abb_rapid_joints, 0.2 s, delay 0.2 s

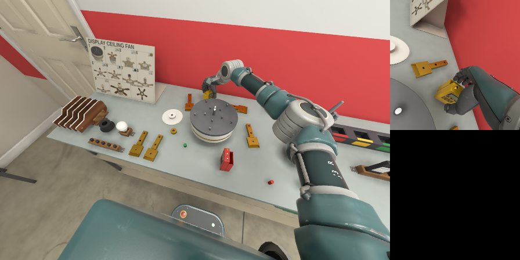R joints 79 6 -85 49 85 -49 -10, 701 109 877, 0 0 -100, 64 77 0, 66, tips 15 7 125, 21 87 125, 4 88 125, -12 88 122, -27 90 109. Torso joints 661. Base. Head 17 55. Camera 124 19 1370, 54 16 -83, 29 -96 0
MoveAbsJ [79.4,6.2,-84.9,49.2,85.1,-49.2,-9.9], vmax, fine, tool0;
g_MoveTo 65.9;
Set_thumb [15.1,6.6,124.8];
Set_index [21.0,87.2,125.3];
Set_middle [4.0,87.8,125.3];
Set_ring [-12.4,88.3,121.7];
Set_little [-27.5,89.9,109.0];
Set_torso [660.8];
Set_base [0.0,0.0,0.0];
Set_head [16.6,55.5];

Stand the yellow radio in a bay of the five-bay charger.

MoveAbsJ [79.3,6.3,-85.0,49.3,85.0,-49.2,-9.8], vmax, fine, tool0;
g_MoveTo 56.6;
Set_thumb [15.1,10.6,124.8];
Set_index [21.0,82.2,125.3];
Set_middle [4.1,82.8,125.3];
Set_ring [-12.4,83.3,121.7];
Set_little [-27.5,86.0,109.0];
Set_base [0.0,-0.1,0.0];
